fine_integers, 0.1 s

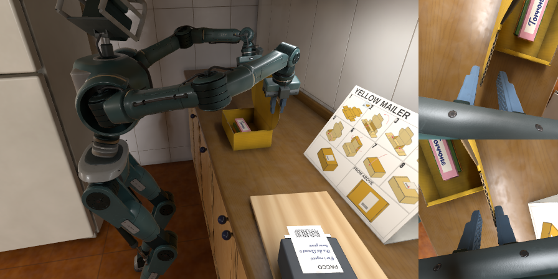R 596 -139 185, 6 27 -96, 100 -8 4, 21. L 600 185 185, 5 -26 -96, -100 -6 -4, 27. Base. Camera 230 -961 552, 13 86 -49, 99 -16 -2
59648,-13950,18479,-21695,-20196,-3454,2090,60011,18532,18505,21568,-20362,3311,2729,0,0,0

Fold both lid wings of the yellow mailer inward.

59656,-13946,18477,-21696,-20195,-3451,0,60013,18534,18495,21567,-20363,3312,29,11,-5,0
